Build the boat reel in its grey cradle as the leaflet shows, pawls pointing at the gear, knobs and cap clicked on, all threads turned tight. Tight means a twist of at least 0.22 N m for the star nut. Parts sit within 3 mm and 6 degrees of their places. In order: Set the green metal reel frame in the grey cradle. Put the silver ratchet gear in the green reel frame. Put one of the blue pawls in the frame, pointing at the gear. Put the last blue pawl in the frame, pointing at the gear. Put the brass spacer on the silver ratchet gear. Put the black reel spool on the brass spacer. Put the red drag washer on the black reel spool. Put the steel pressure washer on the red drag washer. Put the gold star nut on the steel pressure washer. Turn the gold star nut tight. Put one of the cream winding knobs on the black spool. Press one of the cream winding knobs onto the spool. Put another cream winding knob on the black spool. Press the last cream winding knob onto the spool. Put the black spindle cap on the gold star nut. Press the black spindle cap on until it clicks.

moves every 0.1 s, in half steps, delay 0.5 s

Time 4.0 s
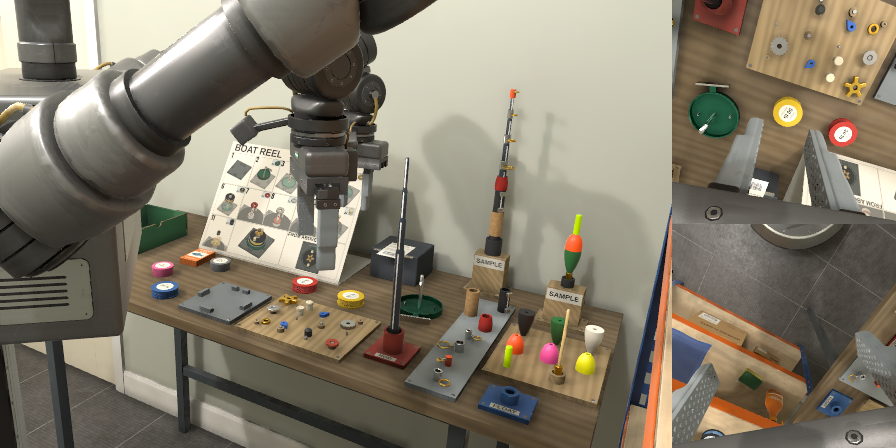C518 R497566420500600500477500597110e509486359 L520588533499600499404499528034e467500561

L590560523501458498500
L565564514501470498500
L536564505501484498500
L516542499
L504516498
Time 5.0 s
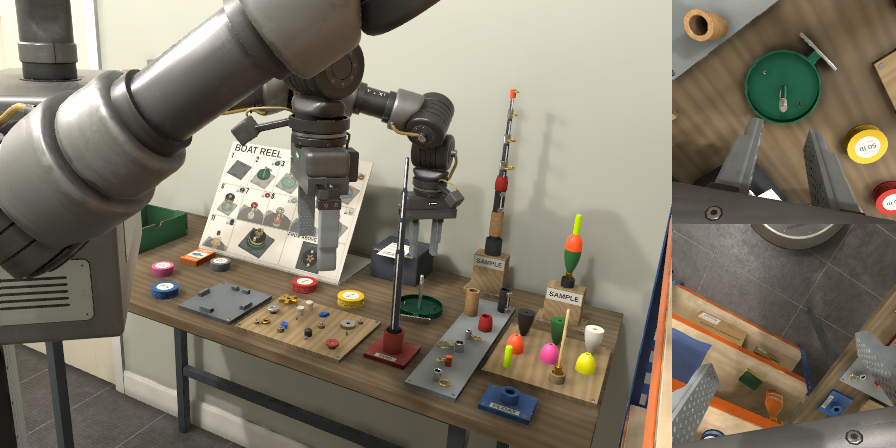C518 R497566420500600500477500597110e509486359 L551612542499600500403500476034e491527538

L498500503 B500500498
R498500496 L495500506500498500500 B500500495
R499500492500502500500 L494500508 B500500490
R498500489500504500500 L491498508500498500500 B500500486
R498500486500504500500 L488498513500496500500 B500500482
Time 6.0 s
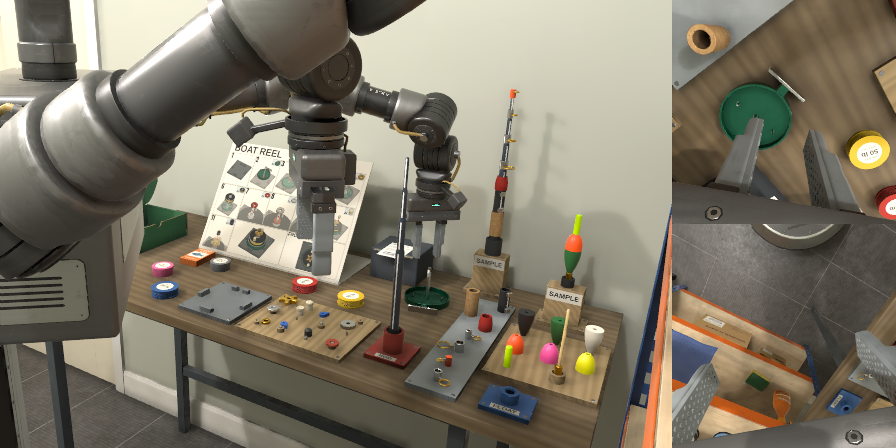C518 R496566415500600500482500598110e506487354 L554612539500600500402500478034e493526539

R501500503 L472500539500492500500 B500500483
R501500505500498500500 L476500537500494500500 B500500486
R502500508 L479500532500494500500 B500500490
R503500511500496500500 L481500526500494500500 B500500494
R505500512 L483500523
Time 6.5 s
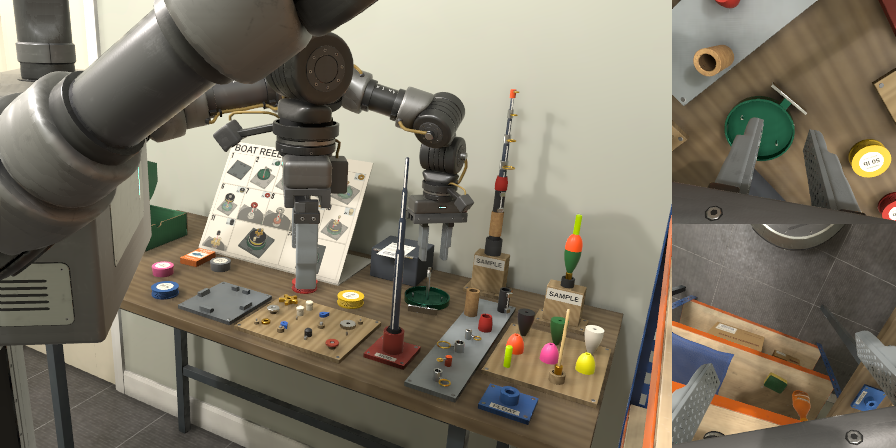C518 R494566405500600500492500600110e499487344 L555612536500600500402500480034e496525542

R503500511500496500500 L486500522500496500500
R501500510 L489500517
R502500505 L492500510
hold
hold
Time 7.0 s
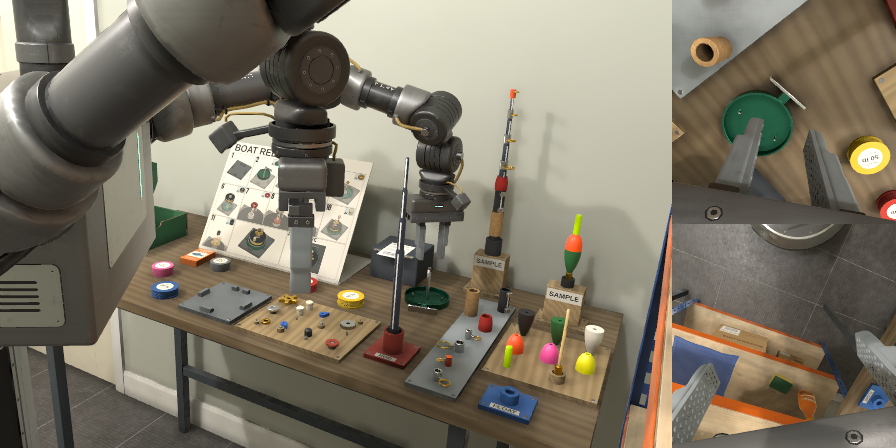C518 R494566405500600500493500600110e497487343 L554612539500600500402500478034e495524547

hold
L512516525500492500500
L521534548500484500500
L526542557500482500500
L524540552500484500500
L517538532500490500500
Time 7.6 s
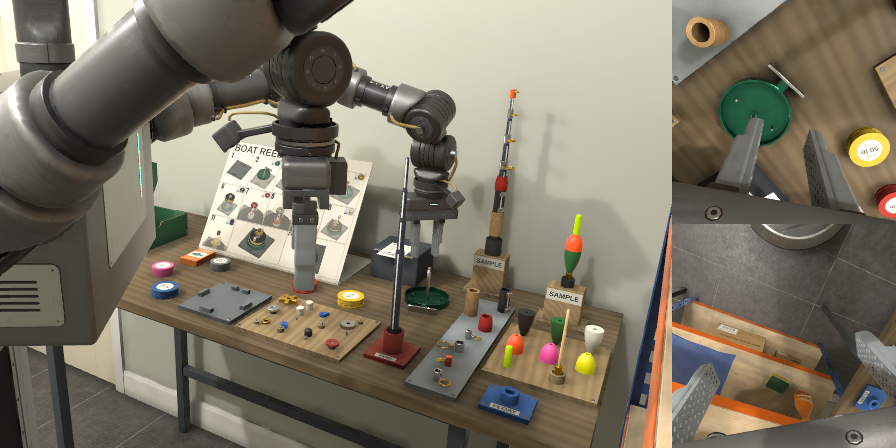C518 R494566406500600500491500600110e497487344 L552612541500600500403500477034e494524550

L505540512
L500540500
L500542500
L502538501
L500530500
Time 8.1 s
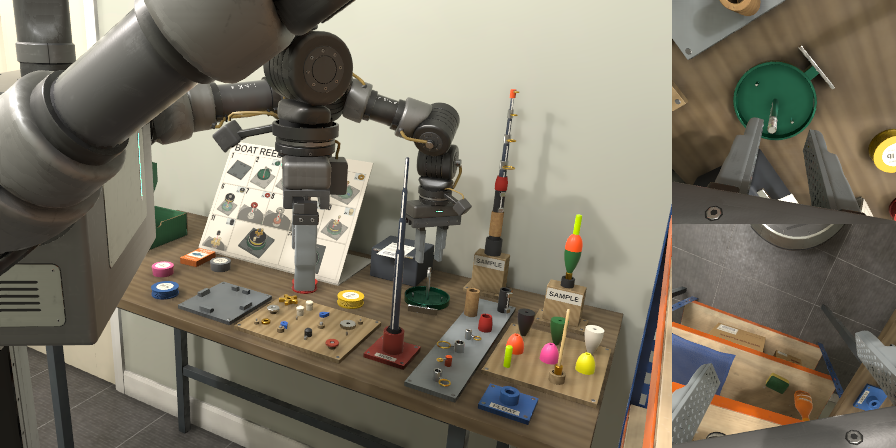C518 R494566407500600500491500600110e497487344 L557622553499600500406499465034e498534545

L500514500
hold
L498500499
hold
L500500500500500500466
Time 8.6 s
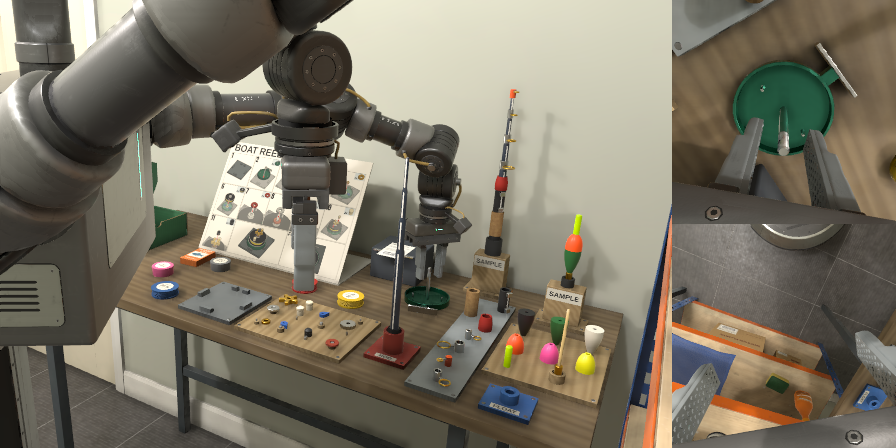C518 R494566406500600500491500600110e497487344 L557631553500600500406500465034e499540543

hold
hold
hold
hold
hold
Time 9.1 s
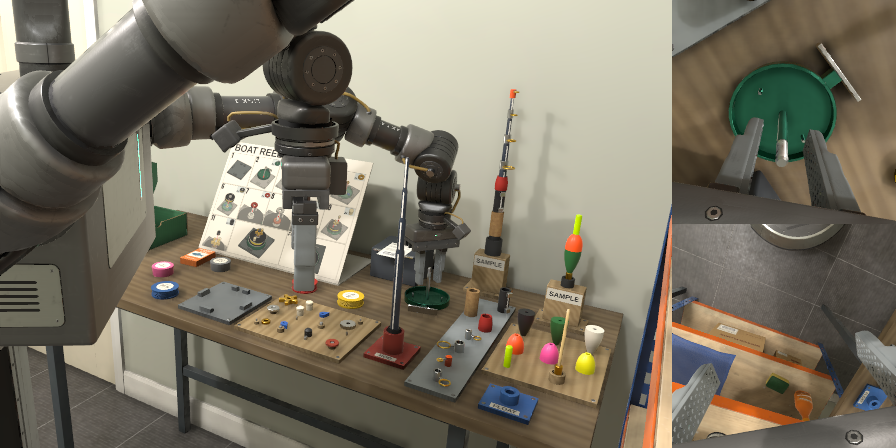C518 R494566406500600500491500600110e497487344 L557632553500600500406500465034e499541544

hold
hold
L500482500
L498464499500494500500
L489450487498470499500
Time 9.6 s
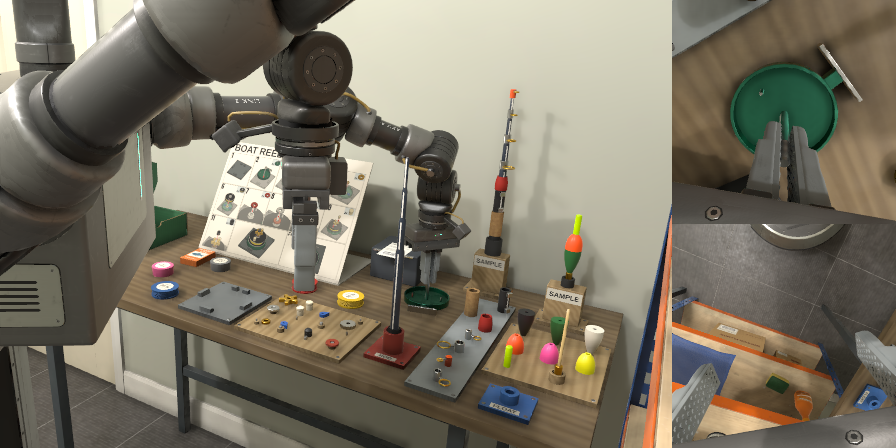C518 R494566406500600500491500600110e497487344 L557632553500600500406500465007e499541544

L474446472498442499500
L466454463500422500500
L462464461500416500500
L463474459499414502500e475478534
L463474459497412501500e479472525
L464474457497412501500e483472518
L461474458500410500500e480470519
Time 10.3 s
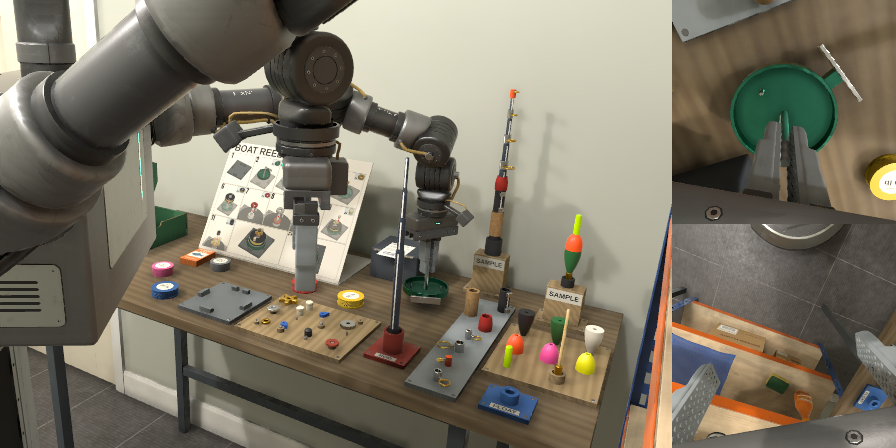C518 R494566406500600500491500600110e497487344 L554623550500600500420500440007e494533551

L461476458500412500500e483470514
L460476460499412502500e484472512
L462476461497412501500e487470507
L463474459499412502500e491476504
L463474459499412502500e492476502
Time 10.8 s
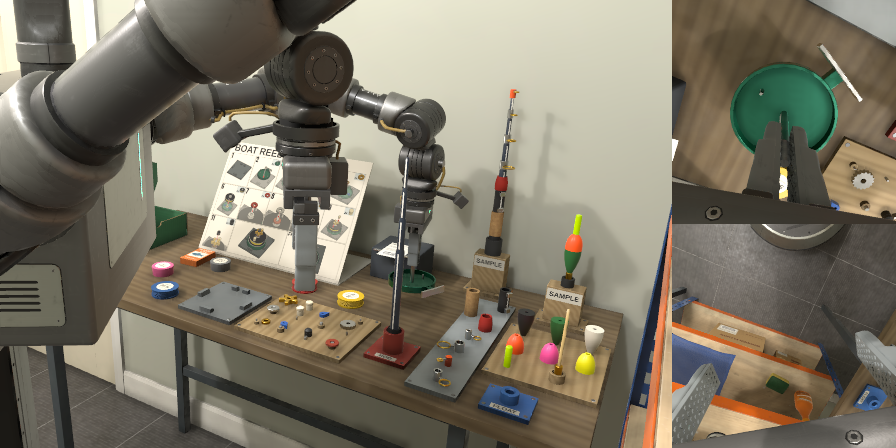C518 R494566406500600500491500600110e497487344 L545616539500600500484500401007e489527558

L464476462499416502500e492478502
L469480469499430502500e492480502
L479486477500448500500e495478497
L489492487500472500500e497484496
Le499490497
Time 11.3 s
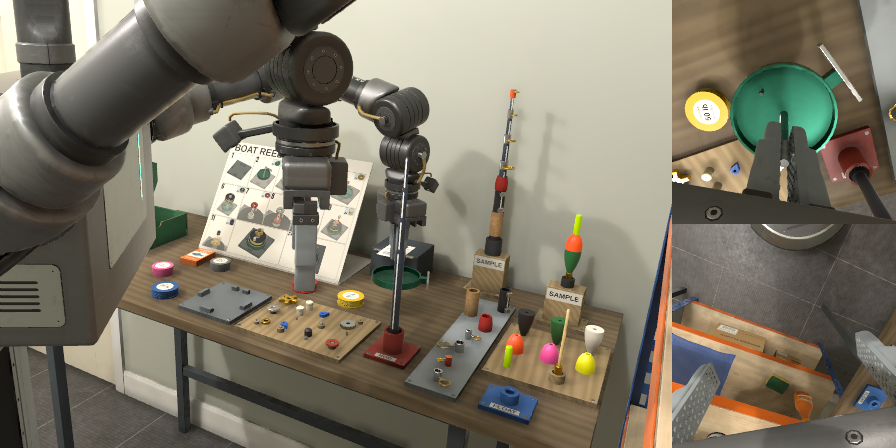C518 R494566406500600500491500600110e497487344 L534609528500600500565500424007e486520560

hold
hold
hold
B500500507
L500498500 B500500519
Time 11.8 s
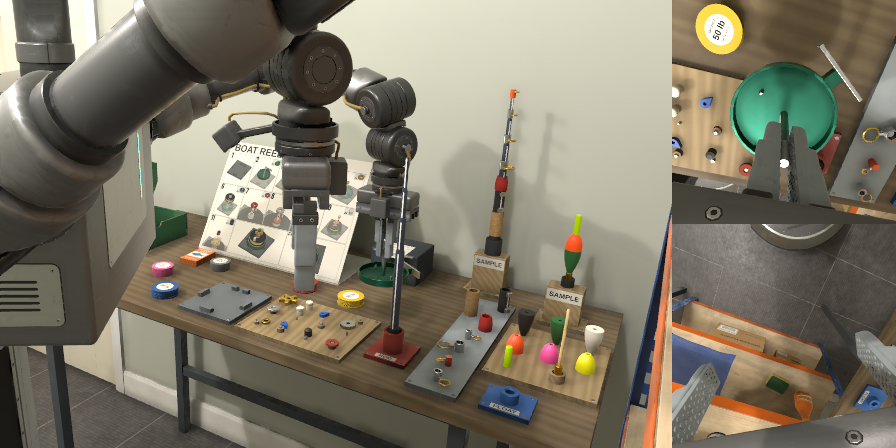C518 R494566406500600500491500600110e497487344 L529606523500600500589500454007e485516560

R499500502 L499498502 B500500533
L497500505 B500500546
B500500558
L498498503498498499500 B500500568
R499498502 L499498502 B500500573
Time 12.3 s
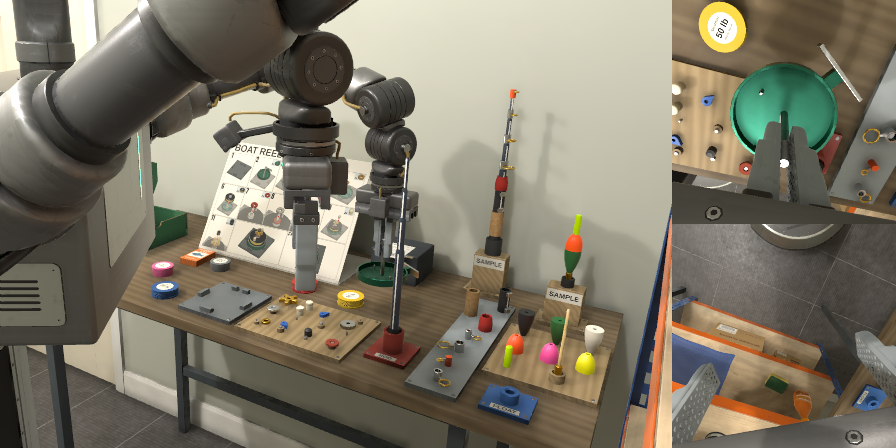C518 R495566408500600500489500599110e499487346 L527606525500600500590500455007e482516561

L497498500 B500500578
R499500501 B500500579
B500500579
B500500575
B500500569
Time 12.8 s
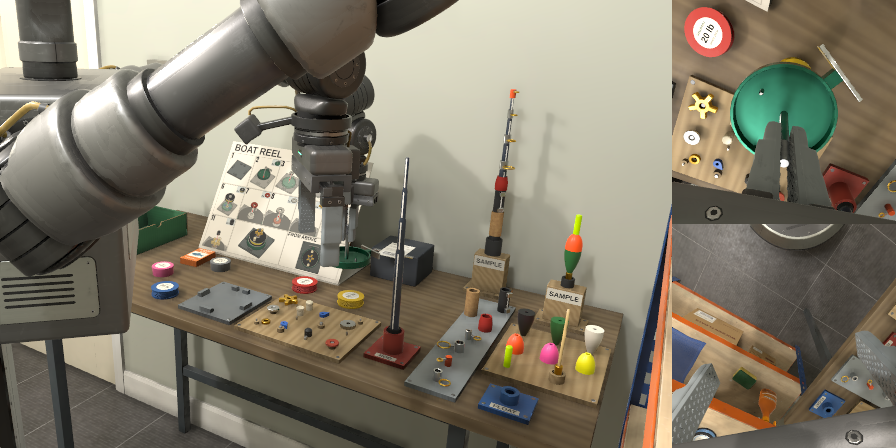C518 R499566429500600500469500595110e516487369 L505606550500600499597500476007e453516576

B500500560
B500500550
B500500538
R501500497 L504498498 B500500524
R503500496 L504498498501502502500
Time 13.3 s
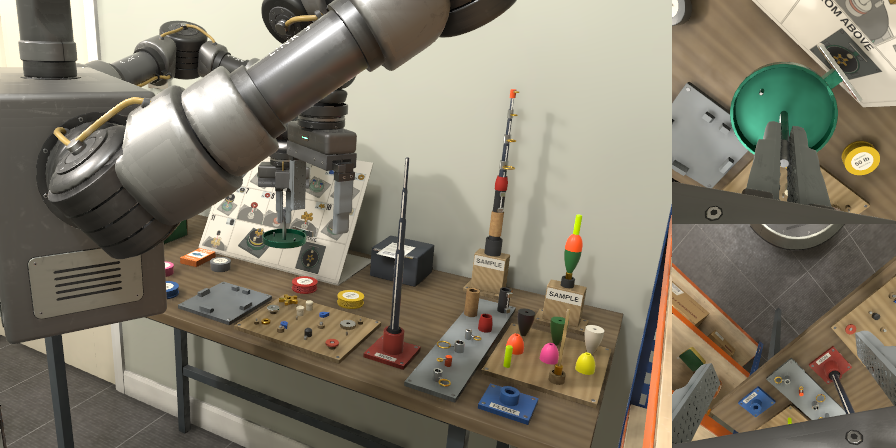C518 R496566458500600500442500582110e530487403 L467606576501600499600499505007e413516585

R502500495 L505498497
hold
hold
hold
R498498501
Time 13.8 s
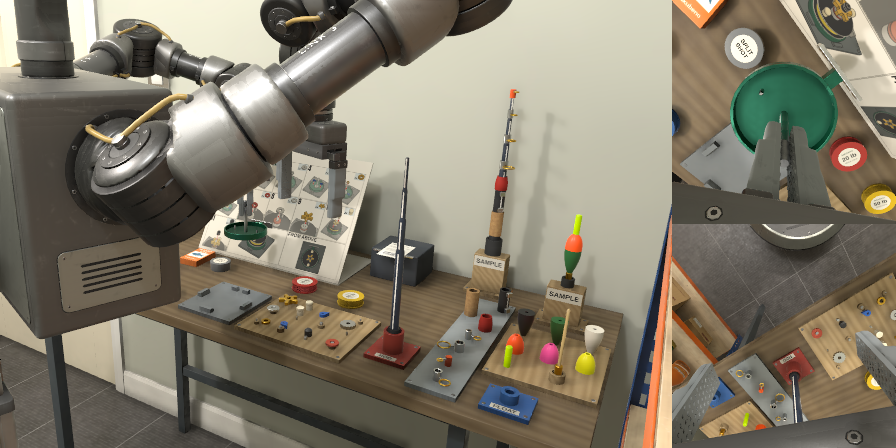C518 R494566467500600500435500576110e533487418 L453606581500600499599500514007e396516585

hold
hold
hold
hold
hold
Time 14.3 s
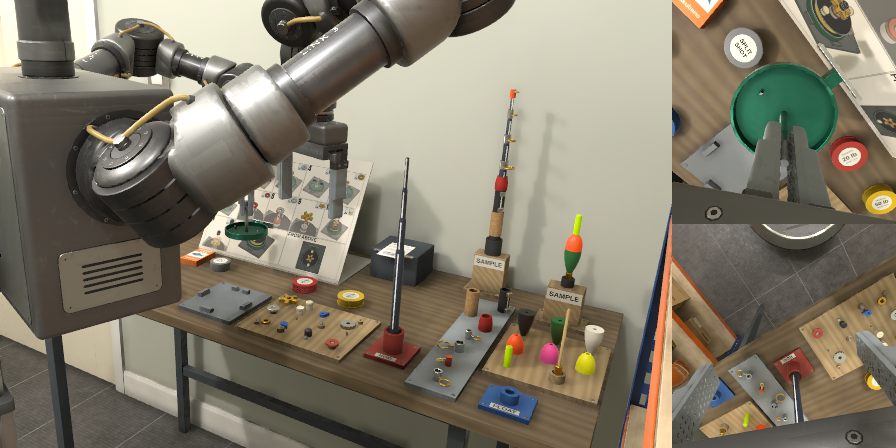C518 R494566466500600500435500576110e533487418 L454606581500600500599500514007e397516585

L500482500
L499468494
L495474467
L490498436
L487524417
L488542410
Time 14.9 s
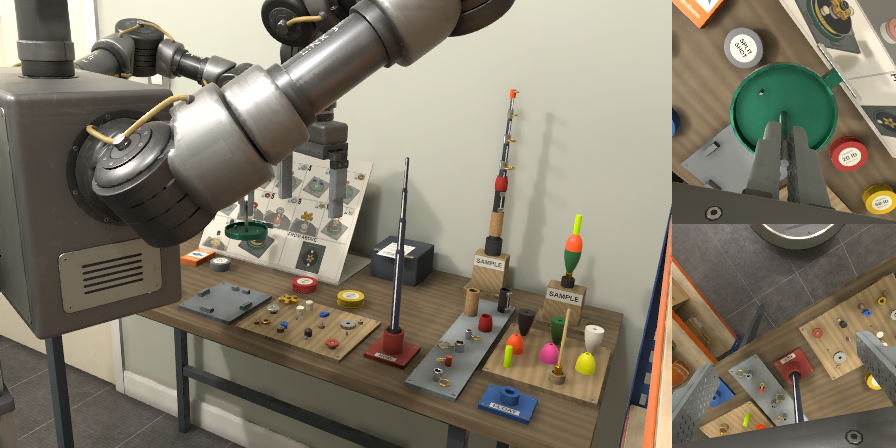C518 R494566466500600500435500576110e533487418 L454606581500600499599500514007e397516584

L488550406498502501500
L488550406e539524495
L485548408e543526493
L486548409e550528489
L488540424
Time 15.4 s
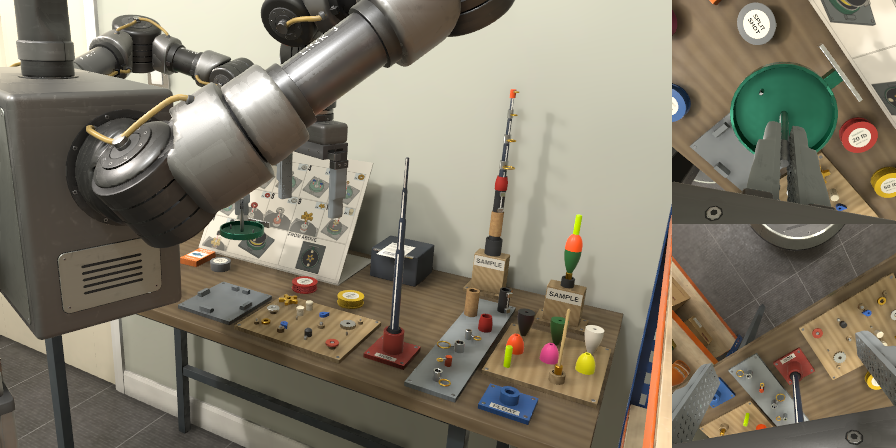C518 R494566466500600500435500576110e533487418 L452607566500600500599500514007e398516584

L491530444
L496516469
L498504487499502498500
hold
L498498501500500500500
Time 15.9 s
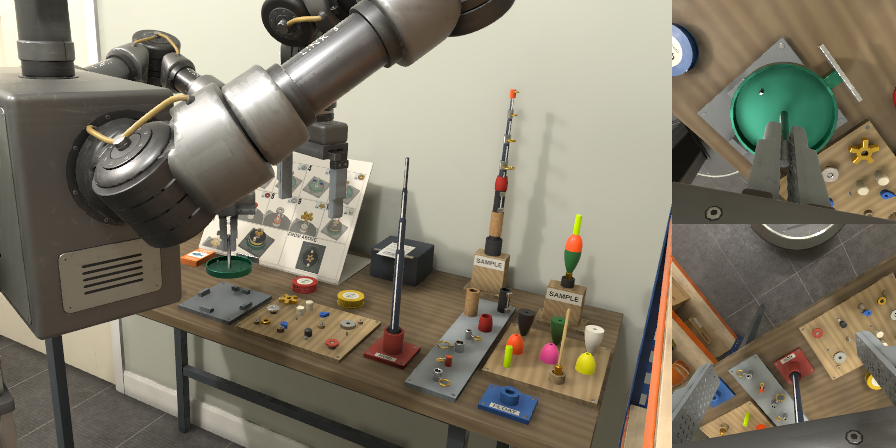C518 R494566466500600500435500576110e533487418 L448620543500600500599500513007e410523582

hold
L501502502
L502516504
L500532504
L498534505500498500500
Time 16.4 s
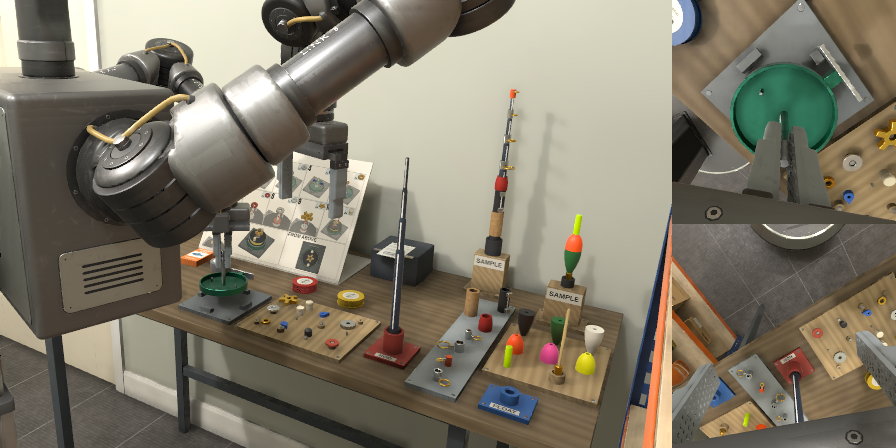C518 R494566466500600500435500576110e533487418 L448622539500600499599500513007e413525581

L499526503
L500518500
L499516498
L499510498
hold
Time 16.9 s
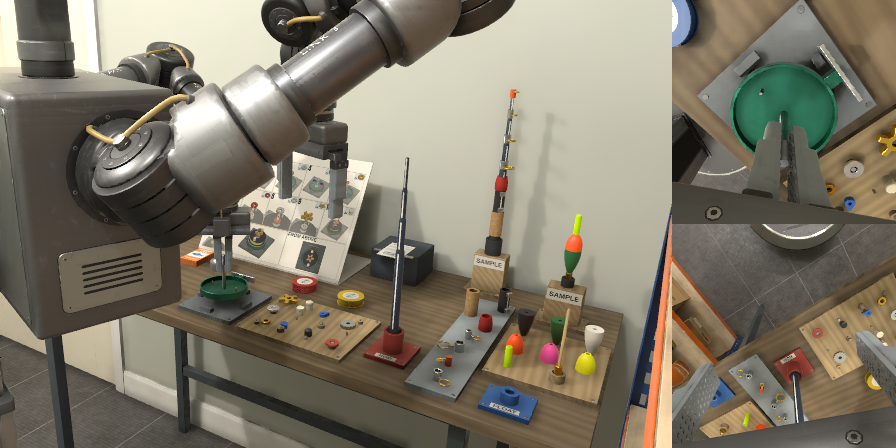C518 R494566466500600500435500576110e533487418 L448626540500600500599500513007e413530581

hold
L498502501500500500514
hold
hold
hold
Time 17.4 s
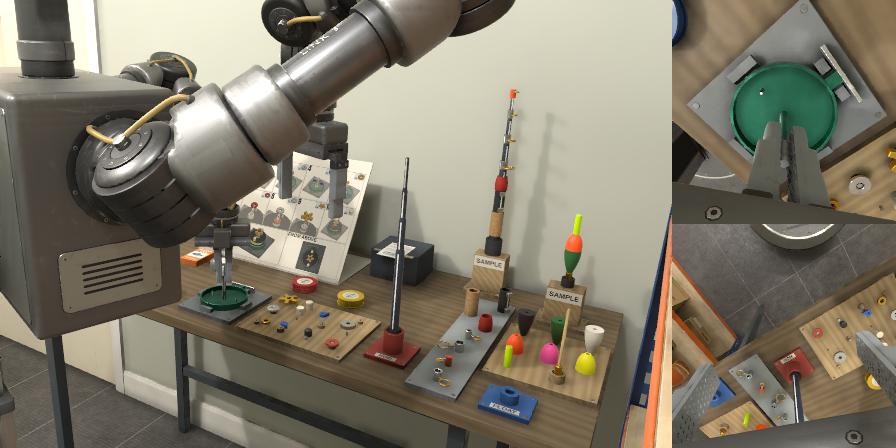C518 R494566466500600500435500576110e533487418 L448630540500600500599500514007e414533581

hold
hold
R516500482500506500500e501492471 L502482499
R533500462500512500500e502486439 L500464500
R548498442500518500500e500480411 L502446499
R554498432500522500500e503490403 L505442496500502500500
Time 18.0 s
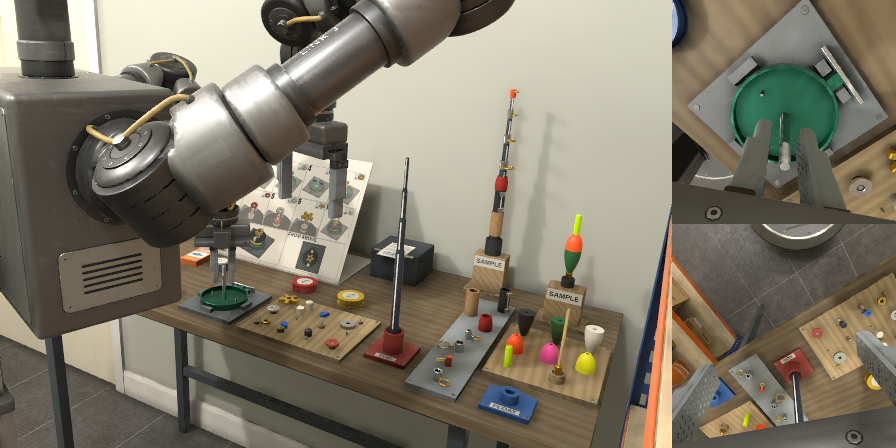C518 R494566466500600500435500576110e533487418 L448631540500600500599500514021e414533581

R560500430500522500500e501494400 L526444490500512500500
R558500435500522500500e502504406 L553456481500526500520
R549500446500518500500e500508425 L580484473501538502500
R538500458499514498500e497506446 L596514465501544502500
R522500476497508499500e495500471 L604530462500546500500
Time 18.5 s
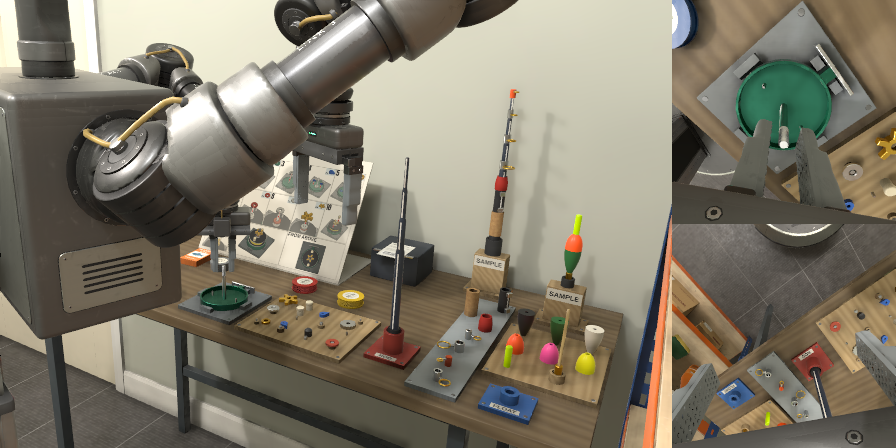C518 R502566456500600500444500583110e533484402 L448621540500600500599500513021e412525581

R507500492e498498490 L604532464501548497500
L603530464501548497500
L603532464499548498500e580516426
L604532462500548500500
L605532464502548499500
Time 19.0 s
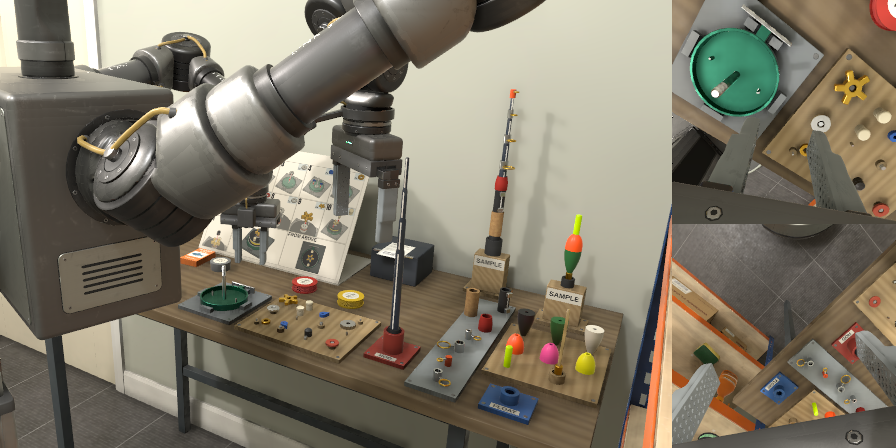C518 R514566443500600500456500590110e533485384 L471619532499600500597501477041e429523571

L605532464501548497500
L599530466501546497500
L582526472501538497500
L559518481501528497500
L533510491
